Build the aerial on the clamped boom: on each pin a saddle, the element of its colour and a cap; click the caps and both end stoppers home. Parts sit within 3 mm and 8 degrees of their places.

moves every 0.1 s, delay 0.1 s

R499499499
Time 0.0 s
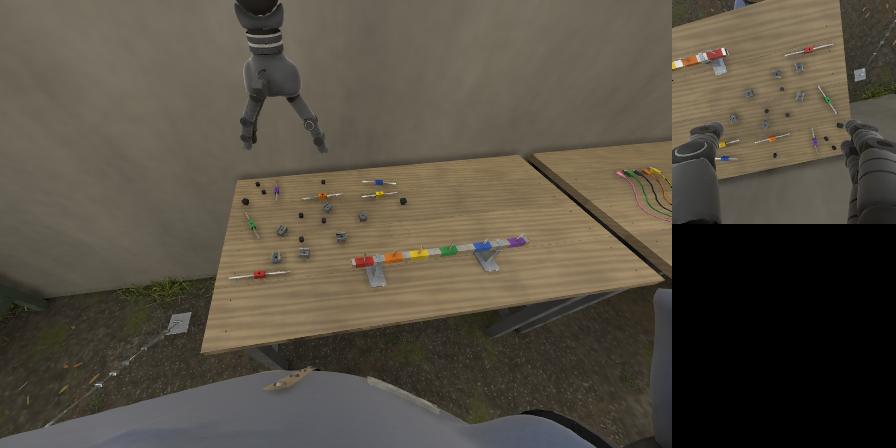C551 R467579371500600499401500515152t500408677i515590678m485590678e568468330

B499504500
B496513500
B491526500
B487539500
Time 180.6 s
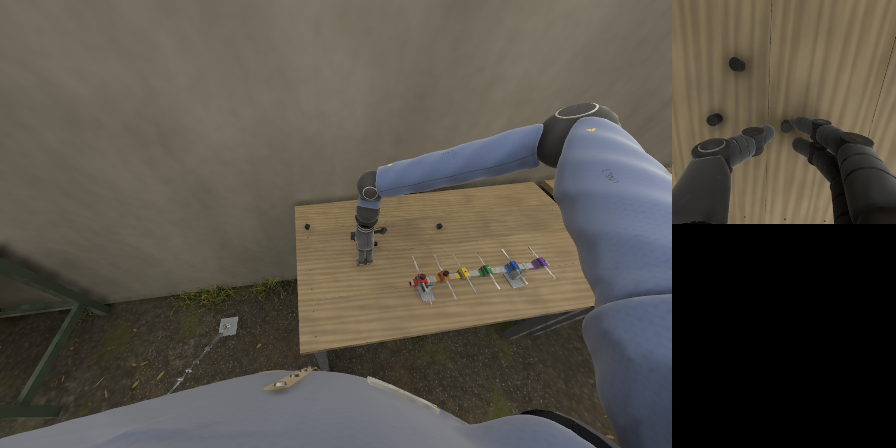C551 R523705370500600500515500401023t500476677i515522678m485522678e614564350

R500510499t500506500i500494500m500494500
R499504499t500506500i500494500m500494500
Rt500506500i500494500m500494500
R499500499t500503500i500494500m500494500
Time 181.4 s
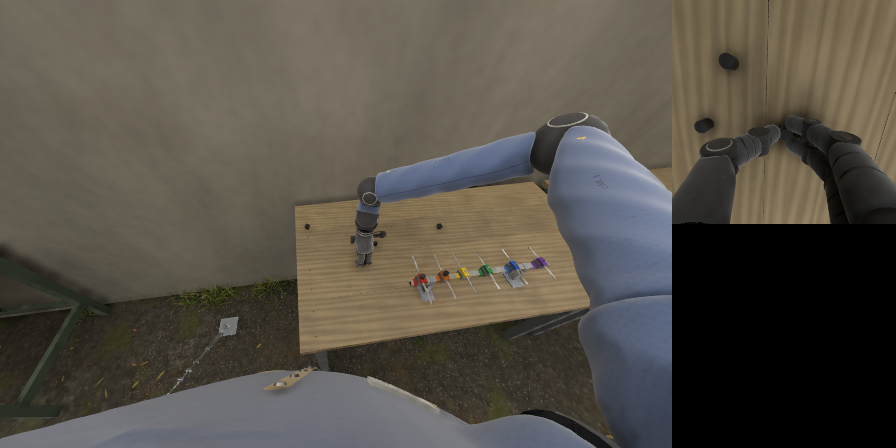C551 R523710370500600500515500401006t500484677i515511679m485515678e614567350

R499489499t500511496i500494497m500491497
R501476498
R510459496m500490496
R521449492
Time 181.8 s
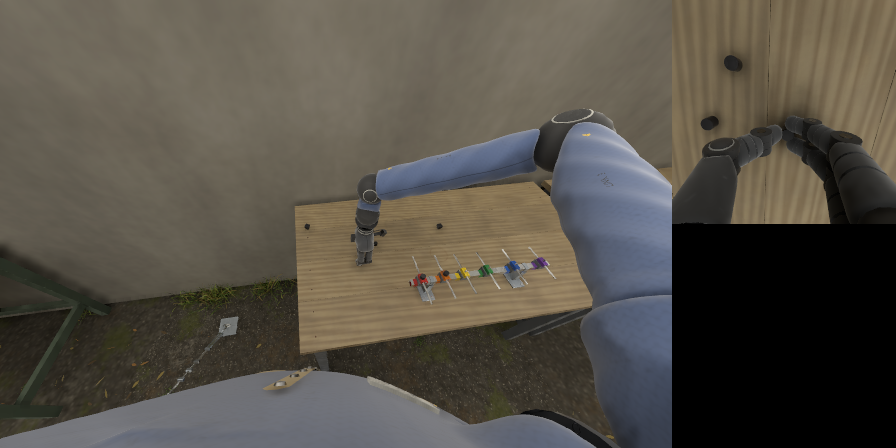C551 R523705369500600500515500401003t500487677i515511678m485515679e615564349

R536451488e538464479
R549463483e547470471
R557474481e553479464
R560481480e555485459
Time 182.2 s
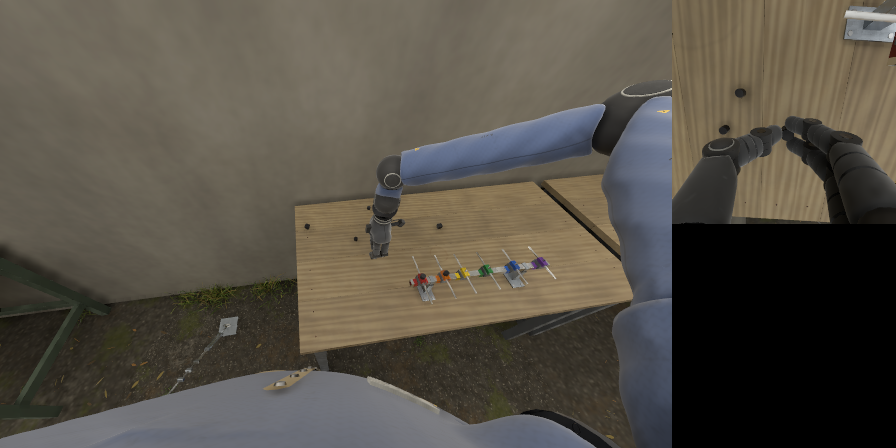C551 R541685364500600501515501401003t500487677i515511678m485514679e637548337

R562485480e554488455
R561485480e552488452
R561485480e551490448
R561483480e549491444
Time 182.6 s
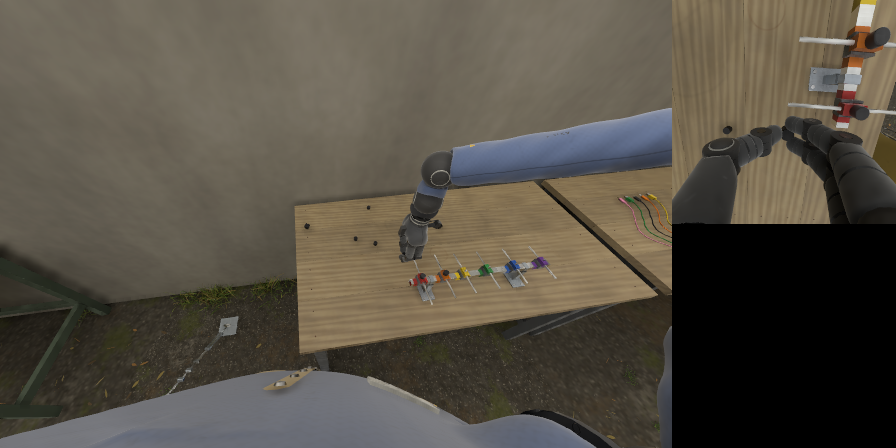C551 R563680357499600500515500401003t500487677i515511678m485514679e653544322

R561485480e544493443
R560485480e541495441
R559485481e537497440
R555487482e532500443
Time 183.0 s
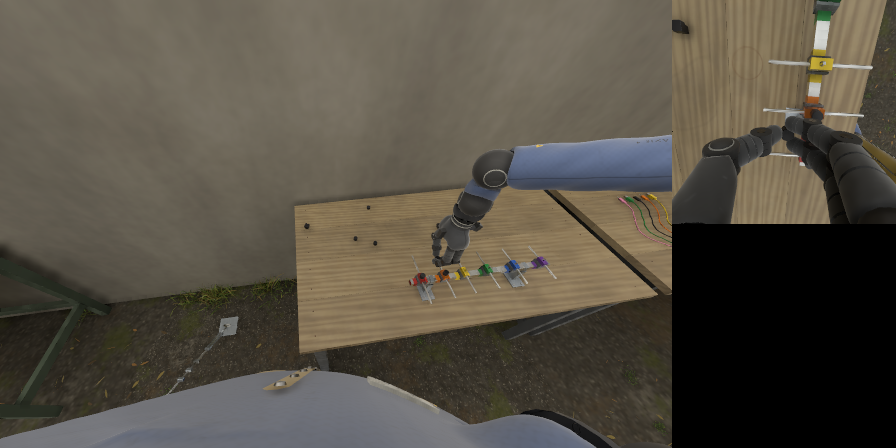C551 R590673350499600500515501401003t500487677i515511678m485514679e672540298

R544494485e524503454
R531500490e516505468
R517508494e508507484
R506511498
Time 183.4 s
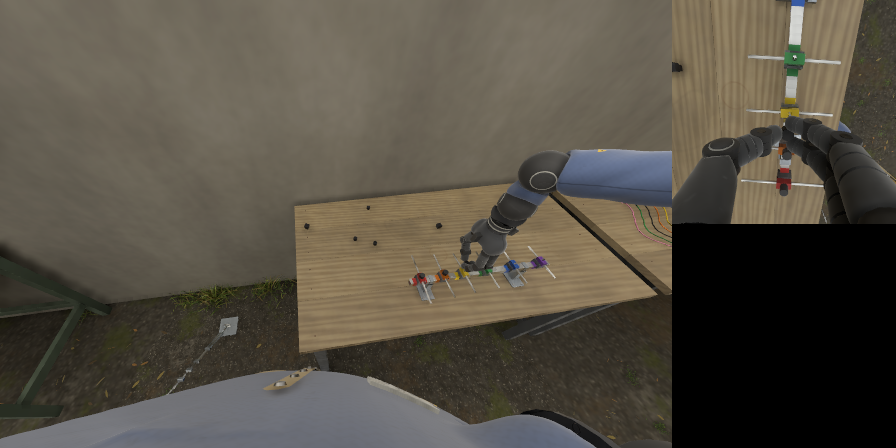C551 R610671344499600500515500401003t500487677i515511678m485514679e683541278

R500510499
R499506499
R499503499
R499502499
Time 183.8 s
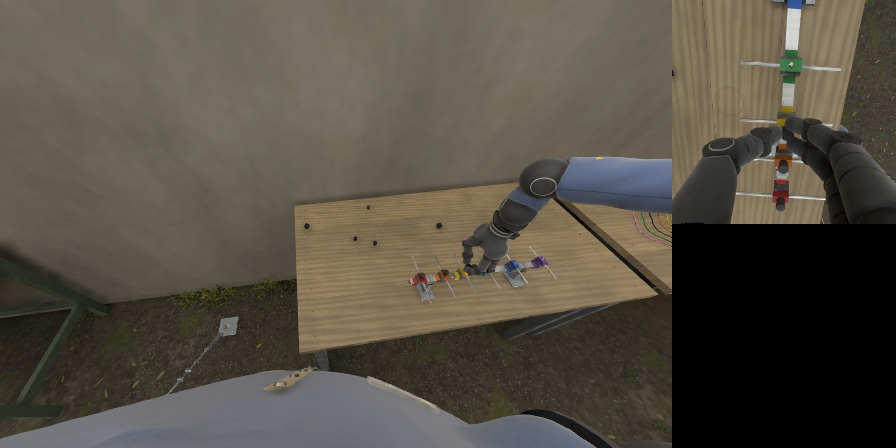C551 R611675343500600500515500401003t500487677i515511678m485514679e683542278

hold
R499500499
hold
hold
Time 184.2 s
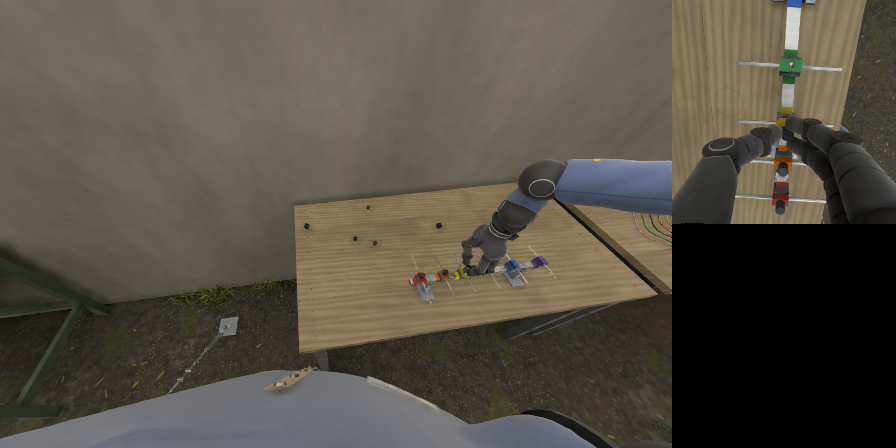C551 R611676343500600500515500401003t500487677i515511678m485514679e683543278

hold
R499499500
R499500501
R499501500
R499502499
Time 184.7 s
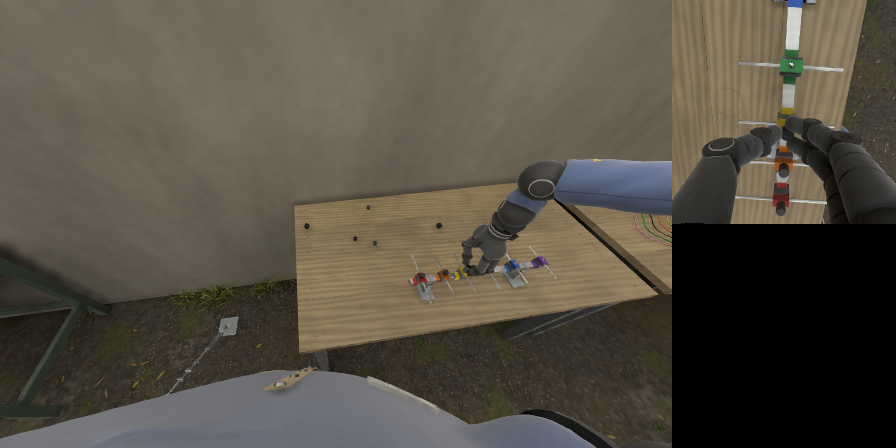C551 R611677344500600500515500401003t500487677i515511678m485514679e683543279

R499502499
R498502499
R498503499
R499504500
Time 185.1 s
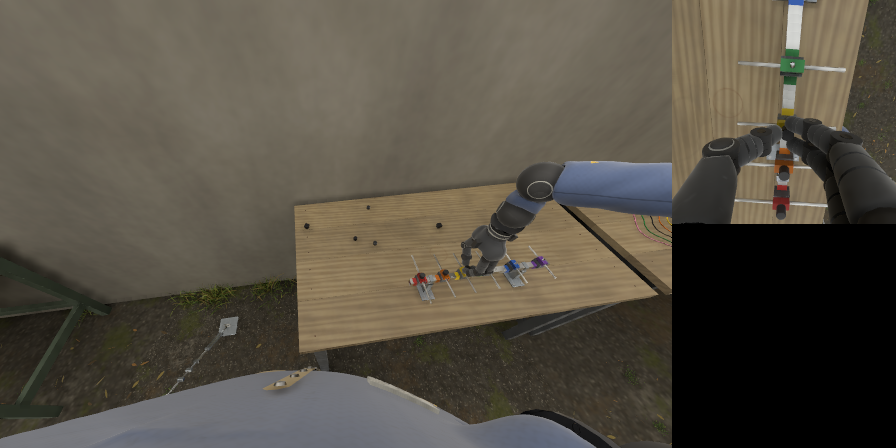C551 R611678344500600500515500401003t500487677i515511678m485514679e683544279

R499502500
hold
hold
R499499499t500504498i500498499m500495498
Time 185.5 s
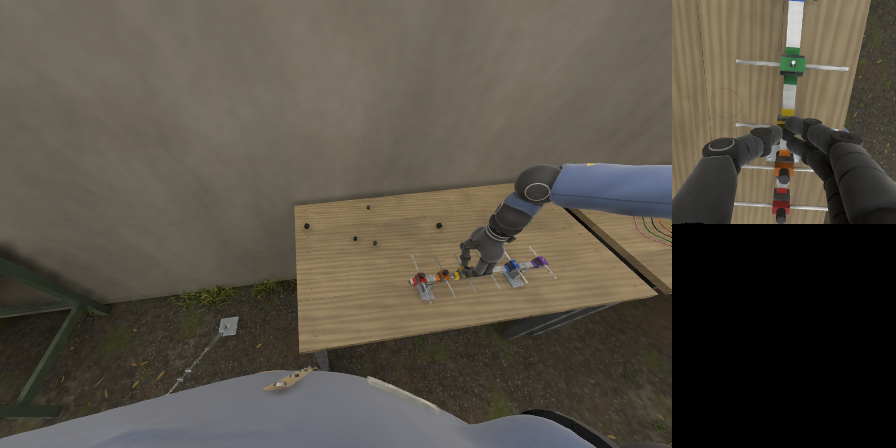C551 R611680344500600500515500401003t500487677i515511677m485514678e683545279

Rt500501500i500499500m500499500
Rt500499500i500501500m500501500
Rt500497500i500503500m500503500
Rt500496500i500504500m500504500
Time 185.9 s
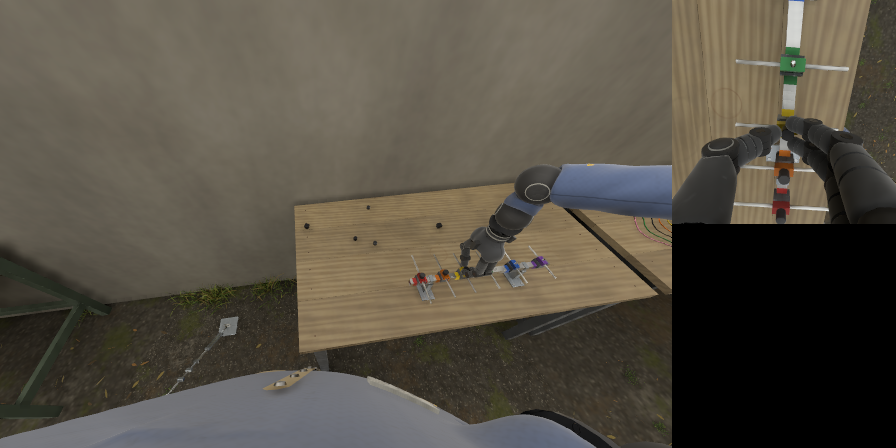C551 R611680344500600500515500401006t500485677i515512678m485516679e683545279

Rt500493500i500508500m500506500
Ri500509500m500506499
Ri500505500m500502499
hold
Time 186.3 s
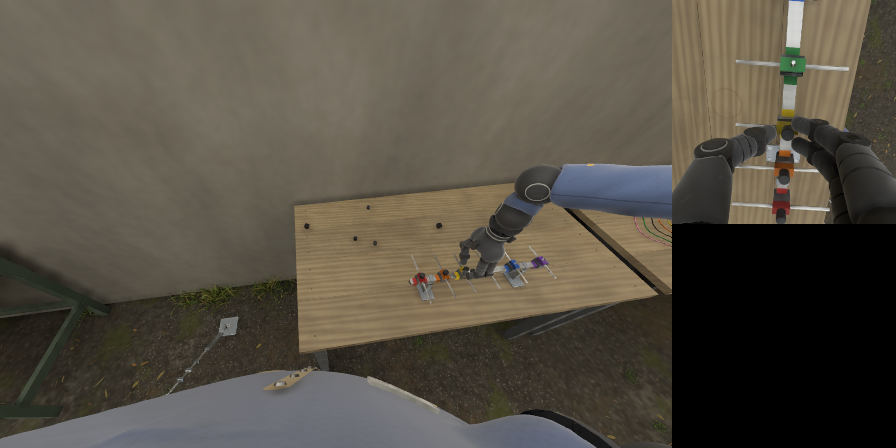C551 R611680344500600500515500401020t500478677i515520678m485522678e683545279

Rm500498500
R499496498
R499491497m500499500
R499488493
R499488488
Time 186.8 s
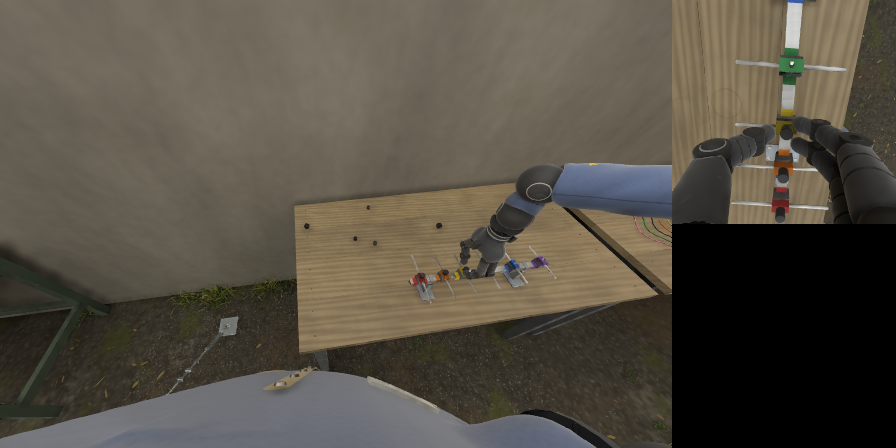C551 R612678343500600500515500401020t500478677i515520678m485521678e684544277

R500491485
R500495486e505499488
R499498490
R499500495
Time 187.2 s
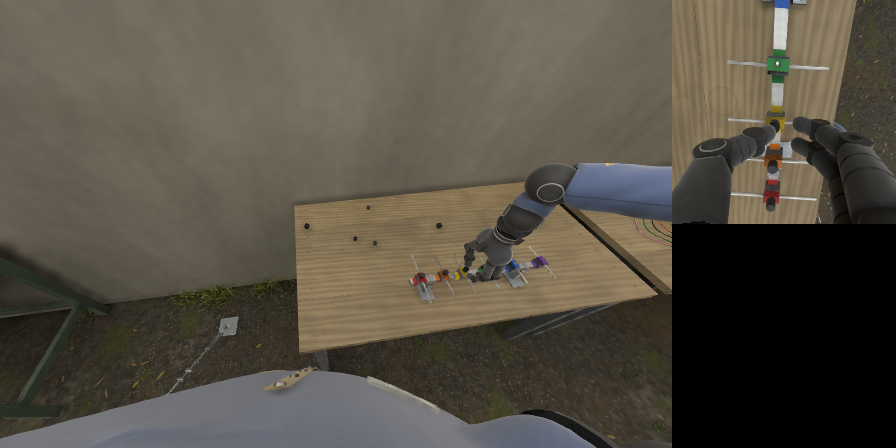C551 R612675338500600500515500401020t500478677i515520678m485521678e685544274

R499502497
R499502499
R498503499
R498504499
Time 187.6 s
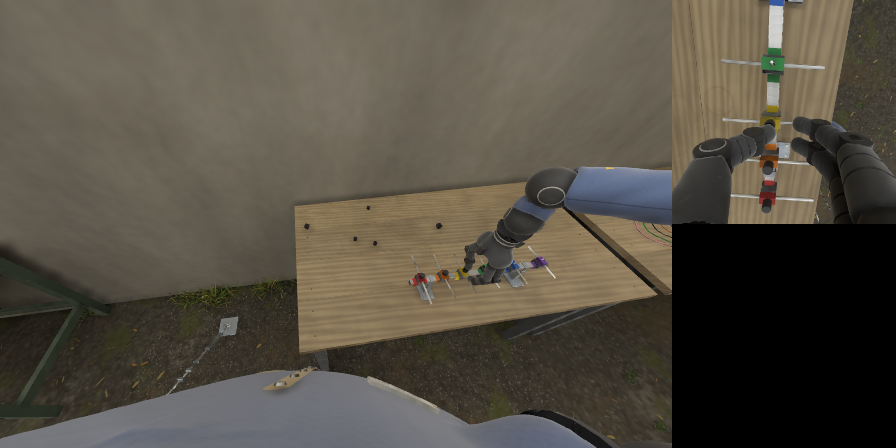C551 R612676337500600500515500401020t500478677i515520678m485521678e685544273

R499506498
R499508498e502510498
R499509498e502514498
R499511497e501514500
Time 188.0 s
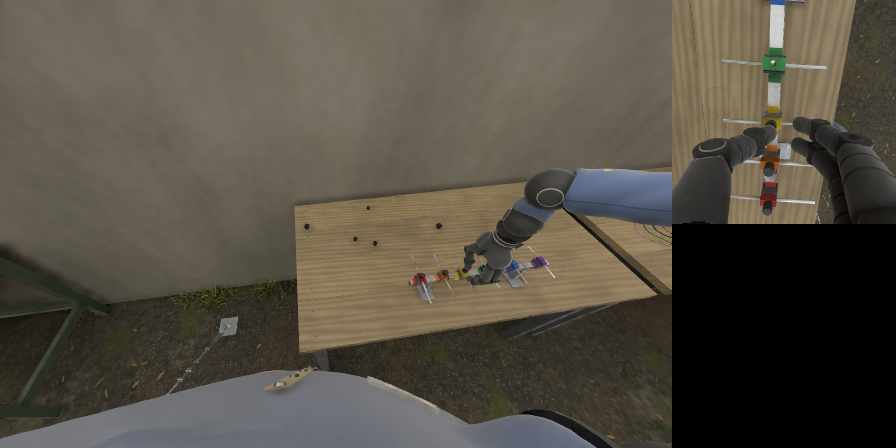C551 R612677338500600501515501401019t500479676i515520678m485521678e686546273

R499512496e501512500
Rt500497502
Rt500496503
R499511496t500495503
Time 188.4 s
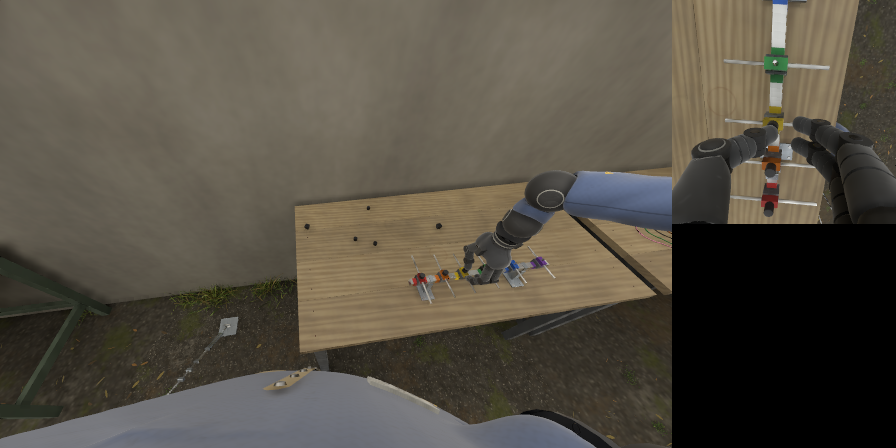C551 R612678338500600503515503401017t500480674i515520678m485521678e687548272

Rt500495504
R499506496t500494504
R499498496t500494505
R498494500t500494504
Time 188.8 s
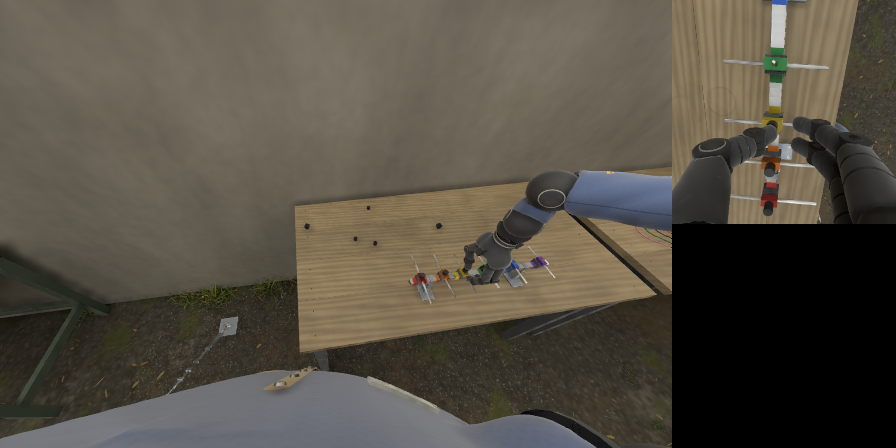C551 R612677338500600502515502401019t500479676i515520678m485521678e687548271

R497494509t500495503
R497498515t500497501
R496504515t500502498
R497508510t500504497
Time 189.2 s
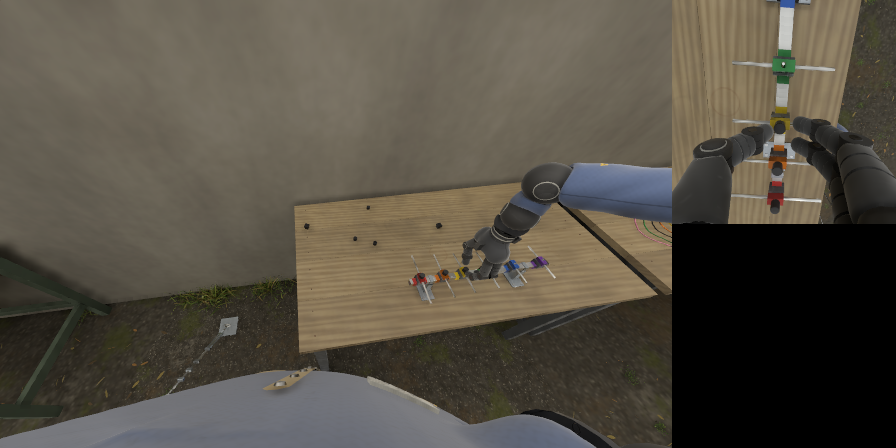C551 R611677342500600500515500401024t500474679i515520678m485521678e685547275

R499510504
R499509500t500507499i500496500m500495500
R498505499t500505500
R498501500t500505500i500496500m500495500
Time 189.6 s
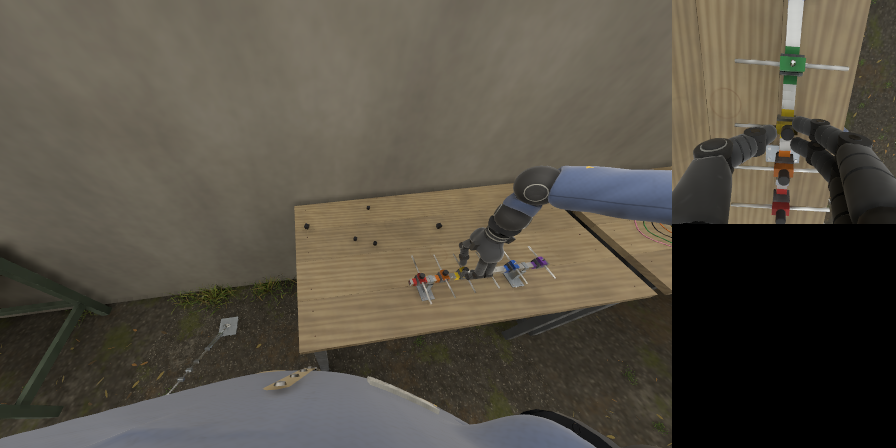C551 R611681344500600500515500401015t500481677i515519678m485518678e684549278

Rt500505500i500496500m500495500
R499498500t500505500i500496500m500498500
R499496499t500505500i500501500m500500499
R499496499t500502499i500498499m500497499
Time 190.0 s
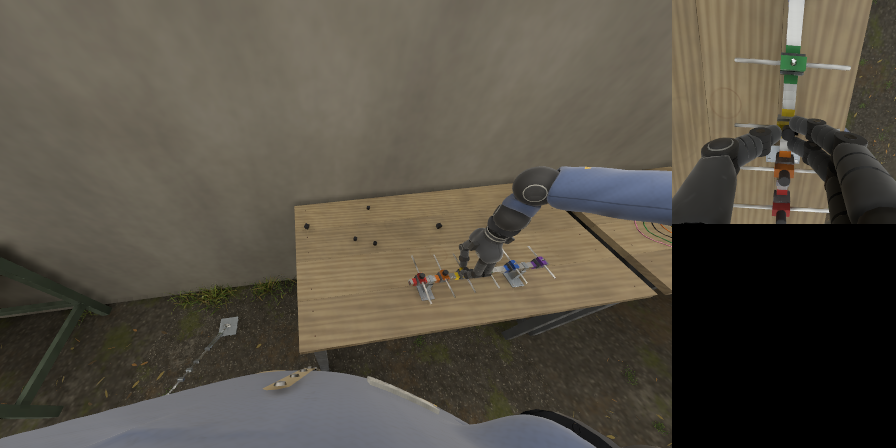C551 R611681344500600500515500401007t500486677i515516678m485516679e684549278

Rt500506497i500495498m500493498
Rt500510495i500491497m500489497
Rt500511495i500491497m500489496
Rt500511495
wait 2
Rt500506498i500496499m500495499
Rt500499500i500499500m500500501
Rt500498500i500501500m500501500
Rt500497499i500503499m500502499
R499498500t500497500i500504500m500503499
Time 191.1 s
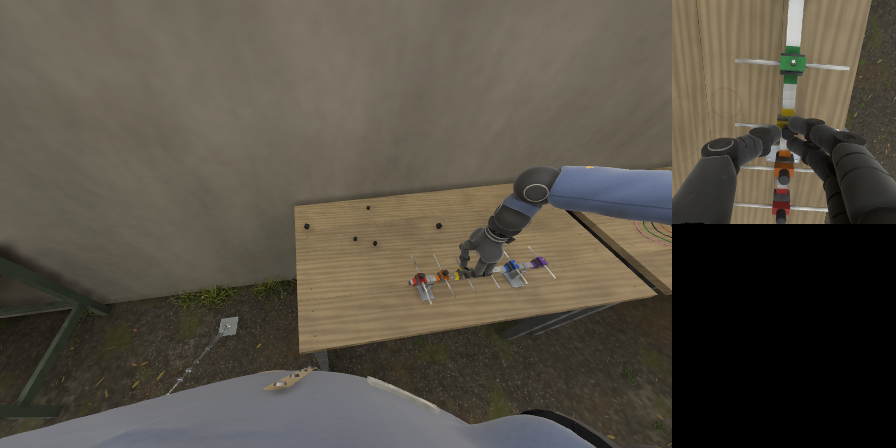C551 R611681344500600500515500401007t500485677i515515678m485515679e684549278

Rt500498500i500503500
Rm500502500
Ri500499500
R497493500t500494500i500503500m500505500
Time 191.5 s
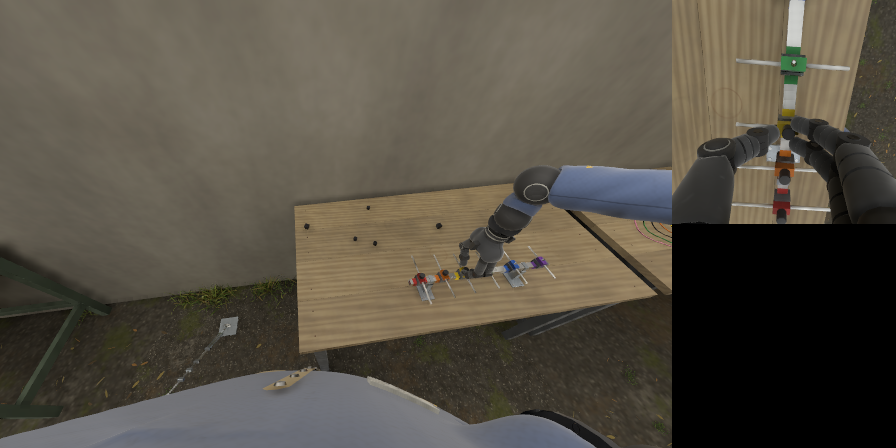C551 R611680344500600500515500401013t500483676i515518678m485518678e684549278

R495483501i500504500e500492499
R482480508m500503500e493488514
R463486520e482490537
R448496530e471496555
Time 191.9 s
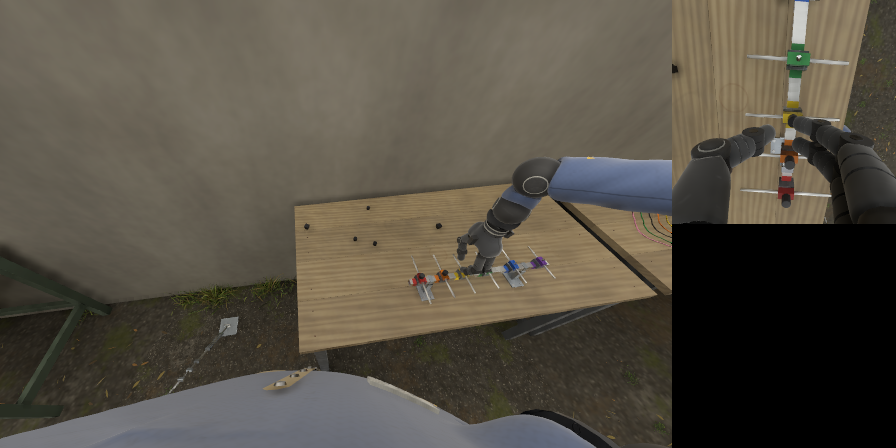C551 R606675347500600500515500401022t500477676i515521678m485522678e682546281

R442504534e464502561
R442507534e462506558
R443509532e461506554
R443509531e460507550
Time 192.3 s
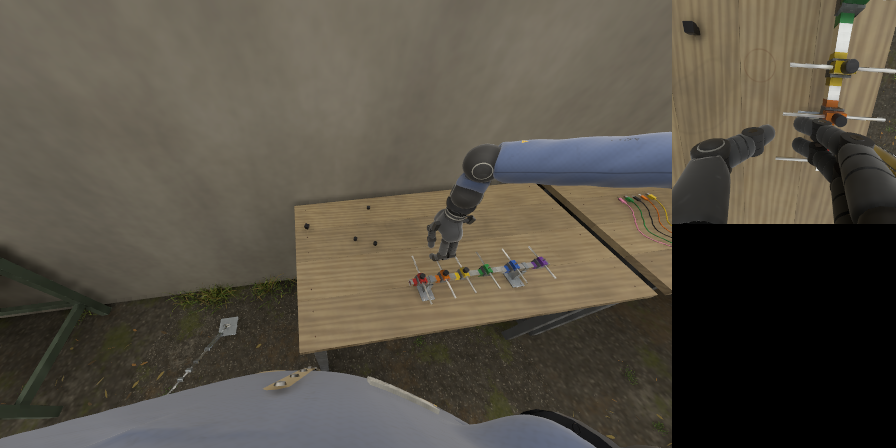C551 R583677361501600499515499401023t500477676i515522678m485522678e668545306

R443508532e456511548
R443509532e453512546
R442510533e452512543
R442508534e452511539
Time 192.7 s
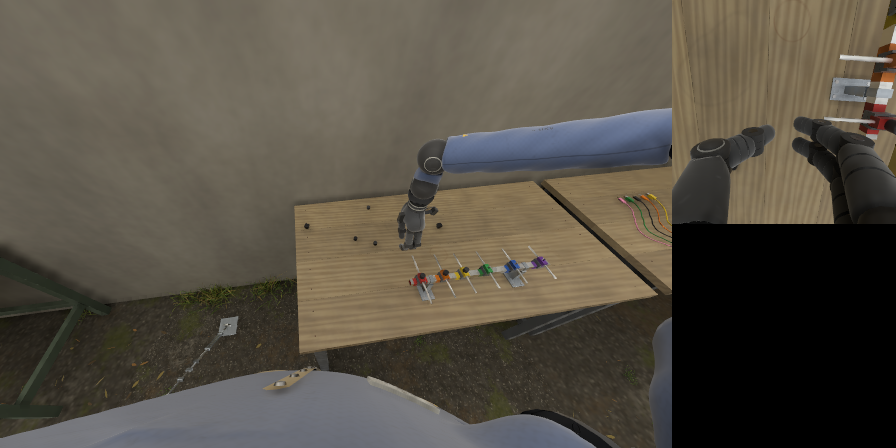C551 R559682374500600499515499401023t500477676i515522678m485522678e648549328

R442510532e451512536
R443510532
R443511533
R448515530
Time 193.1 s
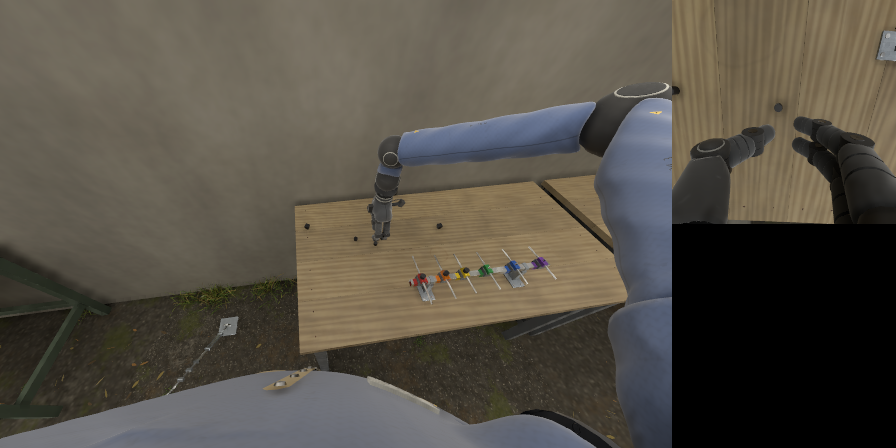C551 R535686388500600499515499401023t500477676i515522678m485522678e626553344

R457520524
R470522516
R486521508e482514507
R496517502e492511503
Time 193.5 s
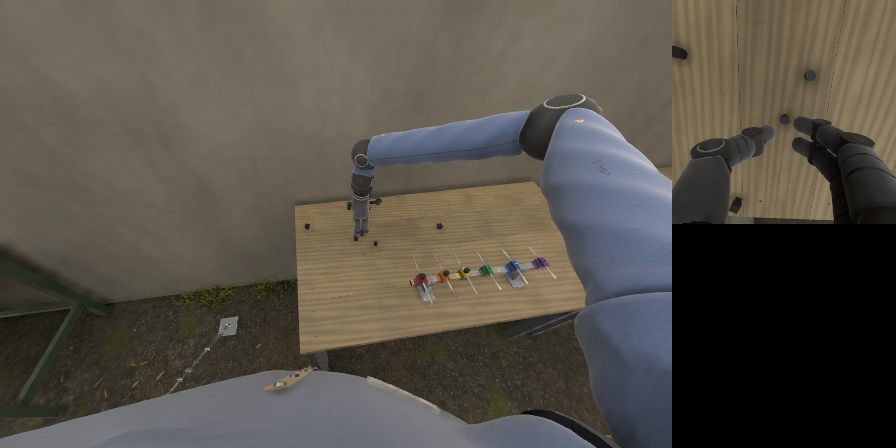C551 R520695397500600499515499401023t500477676i515522678m485522678e607560353

R500512499
R500507499
R500503500
R499502499
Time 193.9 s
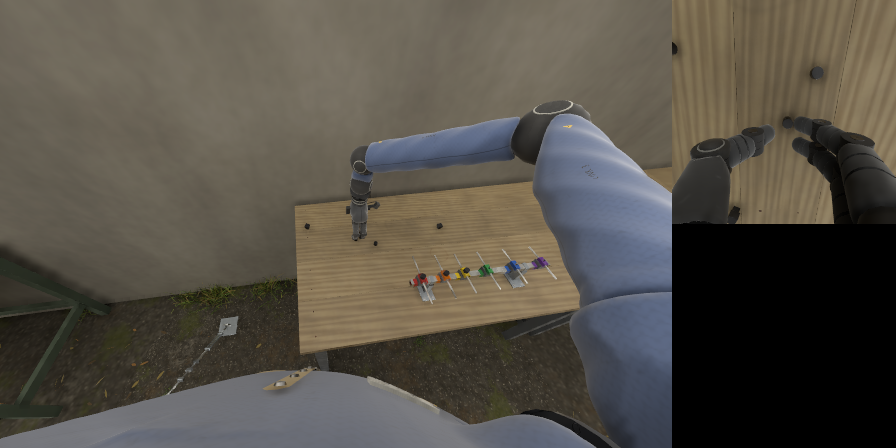C551 R519700398500600500515500401023t500477676i515522678m485522678e605563353

R499501499
R499500499
hold
hold
R500502498
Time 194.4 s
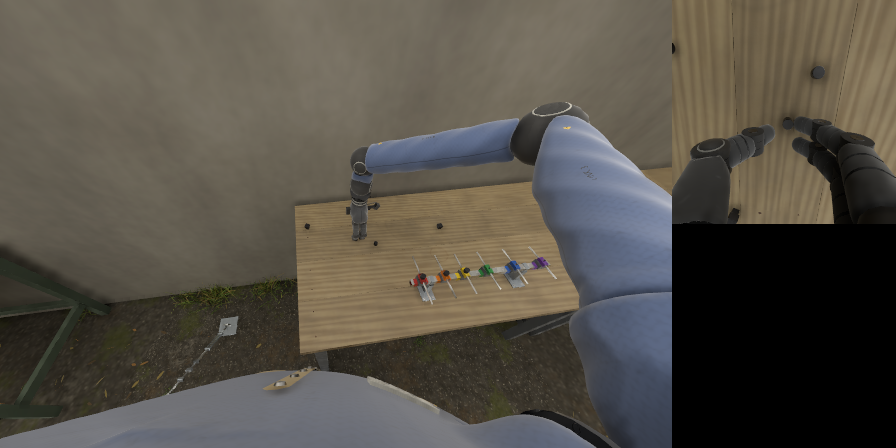C551 R519701398500600500515500401023t500477676i515522678m485522678e605564353

R501507498
R501514498
R500518499t500504500i500497500m500495500
R499515499t500505500i500496500
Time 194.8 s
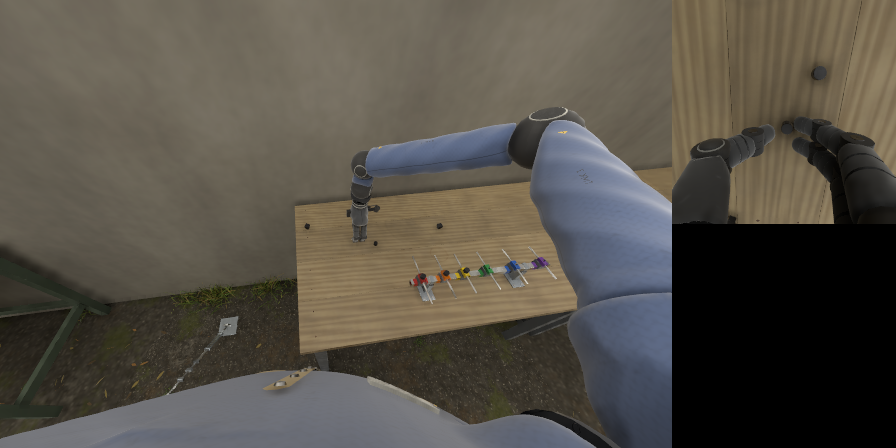C551 R520705397500600500515500401022t500477676i515522678m485522678e605566353

R499510499m500495500
Rt500505500i500496500m500494499
R499501498t500504500i500496500m500495500
Rt500505500i500496500m500495500
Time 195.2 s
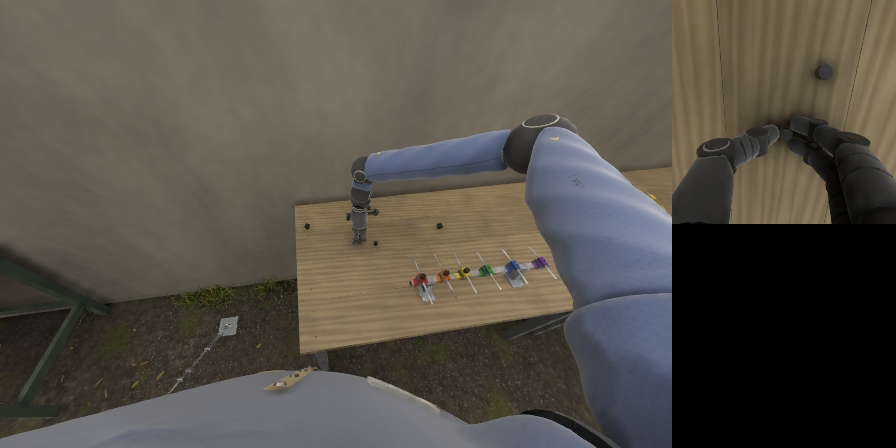C551 R520709397500600500515500401010t500483676i515517678m485515678e604570353

Rt500499500i500496500m500501500
Rt500499500i500496501m500501500
Rt500501499i500501500m500499499
R499498500t500505499i500500499m500495499
